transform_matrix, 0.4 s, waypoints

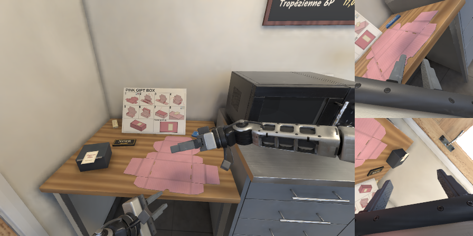R 502 -115 217, 28 91 -32, -75 41 51, 90. L 446 -39 43, 62 -71 -34, -68 -26 -69, 32. Base. Camera 129 -21 522, 87 -21 -45, -23 -97 0
right matrix: -0.596 -0.752 0.281 0.502 -0.094 0.414 0.906 -0.115 -0.797 0.514 -0.318 0.217; gripper: 0.090
left matrix: -0.403 -0.677 0.616 0.446 -0.652 -0.261 -0.712 -0.039 0.643 -0.689 -0.336 0.043; gripper: 0.032
base: 0.000 0.000 0.000

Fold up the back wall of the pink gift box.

right matrix: -0.726 -0.502 0.470 0.529 0.212 0.487 0.847 -0.109 -0.654 0.715 -0.247 0.204
left matrix: -0.467 -0.475 0.746 0.439 -0.755 -0.224 -0.616 -0.023 0.460 -0.851 -0.254 0.025
